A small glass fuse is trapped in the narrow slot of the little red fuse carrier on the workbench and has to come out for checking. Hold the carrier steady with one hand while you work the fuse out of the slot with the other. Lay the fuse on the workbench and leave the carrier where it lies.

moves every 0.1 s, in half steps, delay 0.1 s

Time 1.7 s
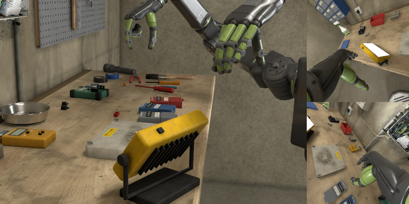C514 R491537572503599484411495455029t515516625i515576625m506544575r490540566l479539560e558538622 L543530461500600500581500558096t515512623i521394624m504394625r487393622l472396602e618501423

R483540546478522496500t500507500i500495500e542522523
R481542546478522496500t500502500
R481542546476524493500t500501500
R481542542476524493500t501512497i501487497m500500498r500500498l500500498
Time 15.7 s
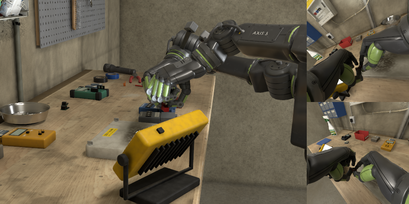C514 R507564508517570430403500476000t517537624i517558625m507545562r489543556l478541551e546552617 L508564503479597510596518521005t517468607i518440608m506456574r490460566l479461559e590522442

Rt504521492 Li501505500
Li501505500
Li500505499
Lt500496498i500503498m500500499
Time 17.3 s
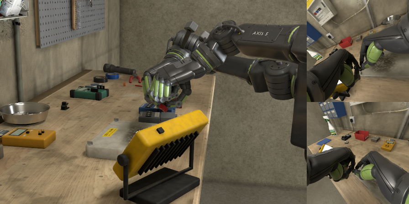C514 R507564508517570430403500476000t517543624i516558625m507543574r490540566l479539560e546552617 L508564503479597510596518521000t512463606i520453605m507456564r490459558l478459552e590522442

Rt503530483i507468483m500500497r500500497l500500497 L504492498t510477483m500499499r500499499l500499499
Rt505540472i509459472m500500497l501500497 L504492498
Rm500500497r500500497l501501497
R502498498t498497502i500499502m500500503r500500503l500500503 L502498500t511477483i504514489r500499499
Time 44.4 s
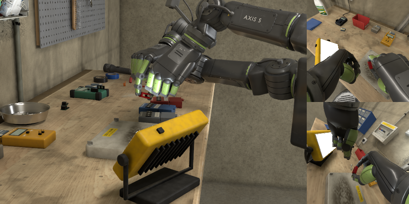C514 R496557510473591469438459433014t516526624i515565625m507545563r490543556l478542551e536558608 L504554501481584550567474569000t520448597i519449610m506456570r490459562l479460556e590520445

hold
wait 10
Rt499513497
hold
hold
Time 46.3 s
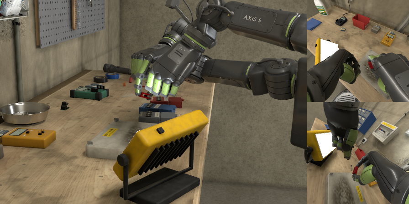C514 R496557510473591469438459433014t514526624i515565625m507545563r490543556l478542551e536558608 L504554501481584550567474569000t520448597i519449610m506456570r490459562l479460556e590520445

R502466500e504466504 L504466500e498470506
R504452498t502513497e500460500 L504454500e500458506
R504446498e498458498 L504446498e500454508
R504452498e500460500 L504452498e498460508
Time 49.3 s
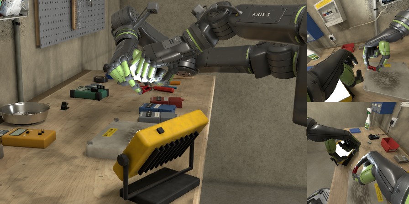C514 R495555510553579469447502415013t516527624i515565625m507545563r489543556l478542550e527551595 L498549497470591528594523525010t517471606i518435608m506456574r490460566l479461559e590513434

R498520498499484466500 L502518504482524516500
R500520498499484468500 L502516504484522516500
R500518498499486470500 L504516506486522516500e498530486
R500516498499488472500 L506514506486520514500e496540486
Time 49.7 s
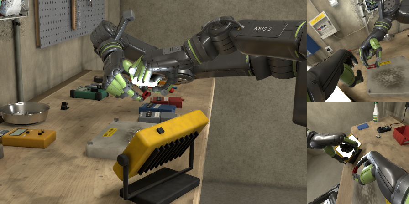C514 R495560509574562474459512410013t516527624i515565625m507545563r489543556l478542550e523555587 L497553498463590522593537504010t517471606i518435608m506456574r490460566l479461559e590518430

R500514498498490478500t501525491i504475491 L506510506488516512500e498524492
R500512498500492482500 L504508504490514510500e500514494
R502508500500494486500 L504506504494510508500e500510496
R502504500500496490500 L506504502496508506500
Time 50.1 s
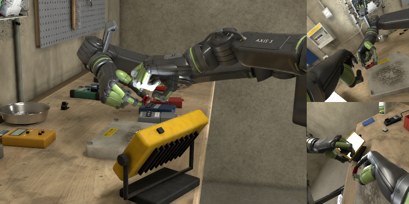C514 R494563509586547480468518407013t515528624i515566625m507545563r489543556l478542550e521557580 L497556499458589519589545488010t517471606i518435608m506456574r490460566l479461559e590524428

hold
hold
hold
Rt503528490i505472489 L502496508498498500500
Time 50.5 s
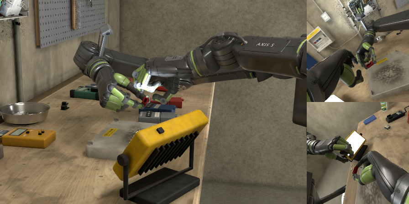C514 R494563510588543482471520406013t514528624i515566625m507545563r489543556l478542550e520558578 L497557500456588519587547484010t517471606i518435608m506456574r490460566l479461559e590524427

Rt504530488i506469487 L504496516494496502500
R504498500t504531488 L503498524492492502500
Rt506531488 L501502528492490502500
L499506528492492502500
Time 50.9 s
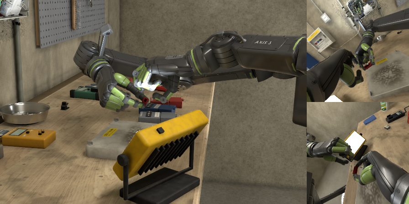C514 R494564510588543482471520406012t513528624i516565625m507545563r489543556l478542550e521558578 L497557502455588514587547485010t517471606i518435608m506456574r490460566l479461559e588524430

L500510522492492502500e483512534
L500510512494494502500e486520524
L500508508494496502500e492520514
hold
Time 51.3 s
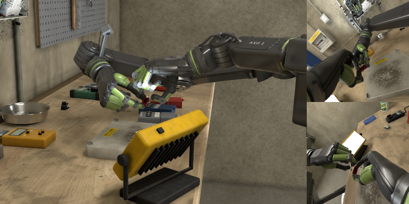C514 R494564510588543481471520406013t514527624i515565625m507545563r489543556l478542550e521558578 L496559507454588507587547487010t517471606i518435608m506456574r490460566l479461559e585526437

hold
hold
Lt500495500i500505500
hold
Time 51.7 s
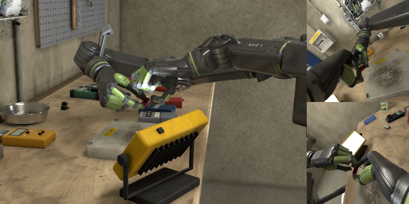C514 R494564510588543481471520406013t514527624i515565625m507545563r489543556l478542550e521558578 L496560507453588505587547487010t517471606i518435608m506456574r490460566l479461559e585527438

Li501505500
Li501505500
Lt500499500i501505500
Lt500498500i500505500
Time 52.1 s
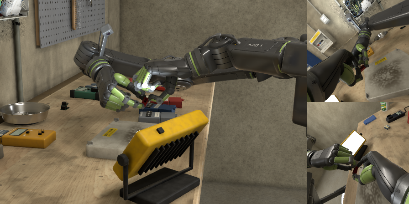C514 R494564510588543481471520406013t514527624i515565625m507545563r489543556l478542550e521558578 L496560507453588505587547487001t517466606i519442608m506456574r490460566l479461559e585527437

Lt500497500i500505500
Lt500497500i500505500
Lt500497500
Lt501498498i501503497
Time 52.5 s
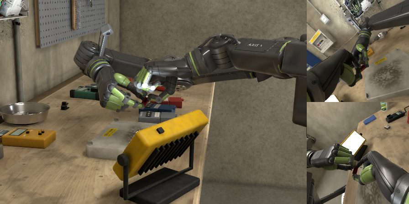C514 R494564510588543481471520406013t514527624i515565625m507545563r489543556l478542550e521558578 L496560507453588505587547487000t517464607i519447609m506456574r490460566l479461559e585527437

Lt501491494i502510493m500500497r500500498l500499498
Rt506532487 Lt502484489i503515488r500500497l500500497
Lt502483489i503515489m500500497l501500497
Lt502482490i503516489m500500497r500500497l501500497
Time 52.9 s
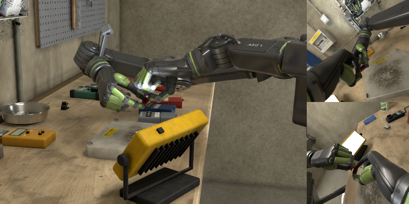C514 R494564510588543481471520406013t515527624i515565625m507545563r489543556l478542550e521558578 L496560507453588505587547487000t518462605i520449607m506456572r491460564l479461557e585527437

Lm500500497r500500497
Lt503483489m500500497l500500498
Li504517488m500500497r500500497l500500498
hold
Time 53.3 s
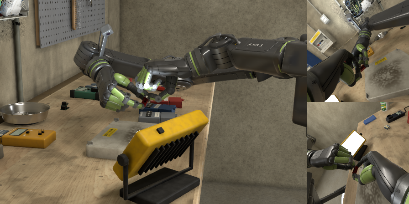C514 R494564510588543481471520406012t515527624i515565625m507545563r489543556l478542550e521558578 L496560507453588505587547487000t517462606i519449608m507456568r491460560l479461554e585527437

L504494500m500500497r499499497l500499498
L506492500
L508488500m500500497
R504498498500500500500 L508484500m500499498r500499499l500499499
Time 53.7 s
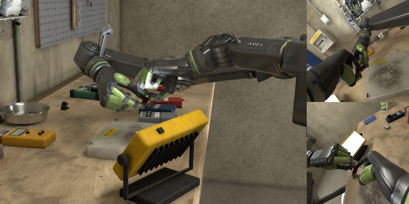C514 R494563510588543481471519406013t516527624i515565625m507545563r489543556l478542550e521558578 L496559507453588505587547487000t518462606i519449608m507456565r490460557l479460552e585526437

L510480500
L510478500
Rt501532487 L510476500i504517486r500498499l500499499
R500504500 L512474502
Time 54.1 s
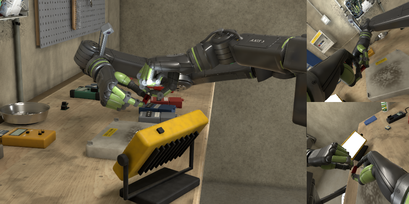C514 R495563509588543482471519406000t518537622i517553622m507544563r489543556l478542550e521558578 L497557507453588505587547487000t518462607i519449609m507455563r490459557l478459551e585525437

Rt501518493i503485493 L512482502
L510482498
Rt498493504i498509505m499499512r501498510l501497509 L510482498
Rt499497503i499506504
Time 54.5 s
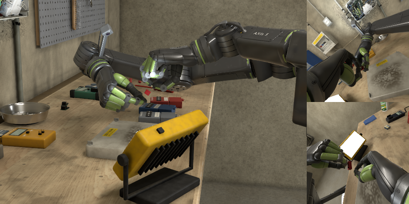C514 R494564509588543481471519406000t516541621i517550622m507544563r489542556l478541551e520558578 L499553507453588505587547487000t518462607i519449609m507455563r490457556l478458551e586523436

Rt499499503i499504503 L504494498
Rt500503501i500498501r500500503
Rt500504500i501495500 L504498500
Rt500508497i501492497m500500499r499500500 L504498500
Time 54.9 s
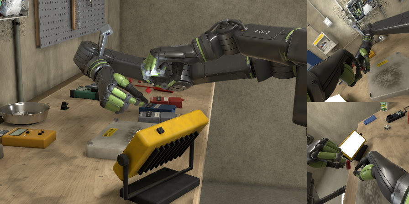C514 R494564509588543481471520406000t515540624i516554626m506543574r490541566l478539559e520558578 L500552507453588505587547487000t518462607i519449609m507455563r490457556l478458551e586522436

Rt502520492i504480491m500500497r500500497l501501498
Rt503528487i505473485r500500498
R504498502500504502500t503521490i504479489r500500498l501500498 Lt502485489i503514488
R504498504498508504500t501502497i501497497m500500501r500500501l500500501 L504498498502498498500t502486491i503513490
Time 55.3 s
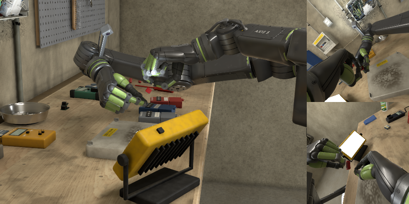C514 R494564509588543481471519406000t514543623i517552625m506544572r490541564l479539558e520558578 L500552507453588505587547487000t518462607i519449609m507455563r490457556l478458551e586522436

R506498508498514508500t501485500i499514500m500500502r500500502l500500502 L504500498504496496500t502487492i503512491
R506498510498520512500t500480501i498519501m500500502l500500502 L504500498506494494500t501488492
R506498512498526514500t500483502i498516502 L504500498506492492500t501488493i502511492
R508498514496532516500t500492501m500500501 L504502496508492490500t501489493
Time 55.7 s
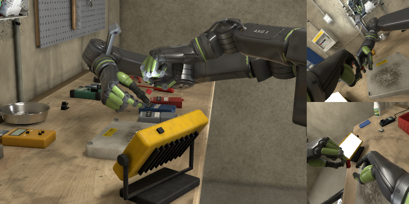C514 R494564511582549470458516410012t515528624i516566625m506544574r490541566l479539559e524558586 L500552507456590506589544492000t518463606i519449608m507455563r490457556l478458551e586522436

R510498514496534518500t500498500 L504502496508492490500
R510496514496532518500 L504502494508490492500t501489494
R512494514496532516500 L504502494508490492500i501510492
R512492512496532516500 L504502494508492490500
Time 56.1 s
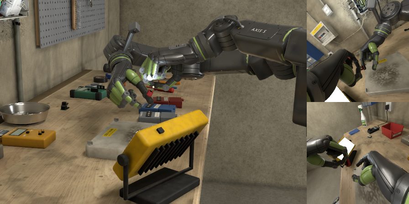C514 R495564513566557451437506423018t515524624i515570626m506544574r490541566l479539559e533555602 L500554506462592509592538500000t518463606i520449609m507455563r490457556l478458551e585523437

R514490508496532518500t500501500 L504502494508492490500e498492510
R514488504496532518500 L504502496508490490500
R514488500496534518500 L504500496508490490500e500490510
R512488498496534518500 L504502494508490492500e500486510
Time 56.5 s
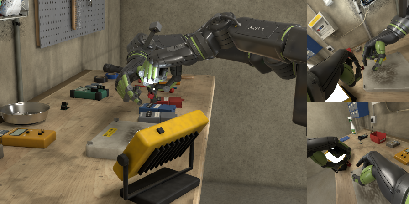C514 R497563514544563436420495440017t515525624i515570626m506544574r490541566l479539559e544540615 L501555506469594513595530509000t518462606i520449608m507455563r490457556l478458551e585522438

R512486498496532518500 L504502494508492492500
R512486498496532518500 L504502496508492490500
R510488498496532516500 L502502496508492490500
R510488496494530516500 L502502494506492492500
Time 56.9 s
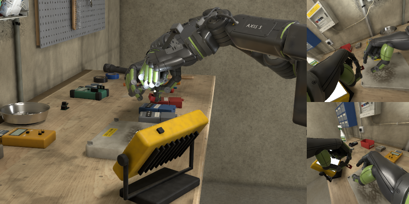C514 R498561514519565426410482461017t515525624i515570626m506544574r490541566l479539559e553522619 L501556505474595517596523517000t518462606i520449608m507455563r490457556l478458551e585521439

R510488494496524514500 L504502496506494494500
R510490494498518512500 L504500496504494496500
R506492496498514508500 L504498496504494496500
R504494498498512506500 L502498500502496496500
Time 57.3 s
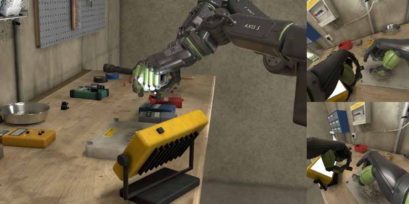C514 R499559513501564423407473476017t515525624i515570626m506544574r490541566l479539559e557500611 L501556504478596519596518522000t518462606i520449608m507455563r490457556l478458551e585522440

R504496500498508504500 L502498500
hold
hold
hold
R504496486498496498500
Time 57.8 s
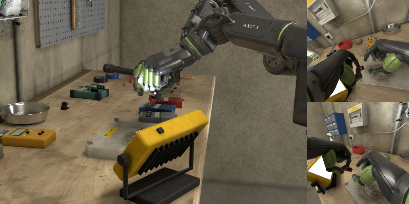C514 R499559513496563423406471481017t515525624i515570626m506544574r490541566l479539559e557494607 L501556504479596520596516524000t518462606i520449608m507455563r490457556l478458551e585522440

R505498474498494496500
R507498472
R507498476500498498500
R506498482
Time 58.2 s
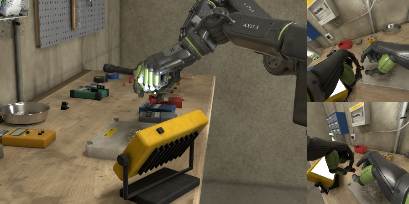C514 R500559509499562422406472479017t515525624i515570626m506544574r490541566l479539559e555494605 L501556504479596519596516524000t518462606i520449608m507455563r490457556l478458551e585522440

R506498488
hold
hold
R502498498
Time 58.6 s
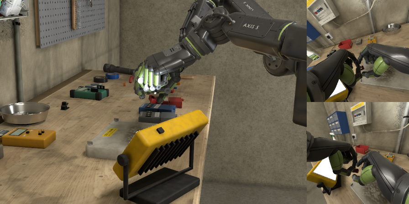C514 R501559506500562422406473478017t515525624i515570626m506544574r490541566l479539559e553493603 L501556504479596519596516524000t518462606i520449608m507455563r490457556l478458551e585522440

hold
hold
Rt500503501i500495500 L504498500
R504496500
Rt500504500i500494500
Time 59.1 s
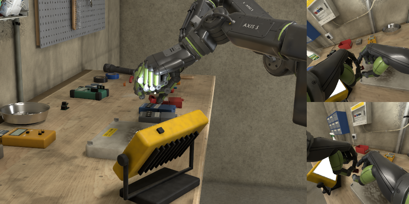C514 R500559506500562422406473478016t515525624i515569626m506544574r490541566l479539559e553493602 L501556504479596520596516524000t518462606i520449608m507455563r490457556l478458551e585522440

Rt500506500i500494500
Ri500494500
Rt500505500i501494500
Rt500505500i501494500
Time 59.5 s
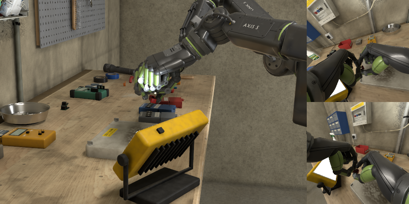C514 R501559506500562422406473478006t515531625i515561626m506544574r490541566l479539559e553493603 L501556504479596519596516524000t518462606i520449608m507455563r490457556l478458551e585522440

Rt500500499i501494500
Rt500502499i500496499
Rt501516495i502485494m500500498r500500499l500500499 Lt502490494
Rt503530488i505474486m500500497r500500497l500500497
